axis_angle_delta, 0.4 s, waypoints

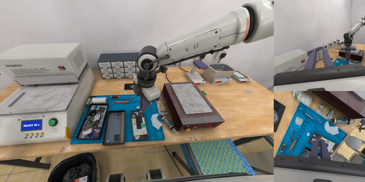R 407 -62 93, 0 1 -100, -93 -37 -1, 9. L 377 345 355, 73 -68 1, -68 -73 0, 24. Base. Head -5 46. Camera 150 -7 480, 70 -6 -72, -9 -100 0

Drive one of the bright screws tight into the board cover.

right position: 0.0 0.0 0.2; rotation: 0.00 0.00 1.00 24.4; gripper: 0.0
left position: 0.0 0.0 0.0
base: 0.0 0.0 0.0
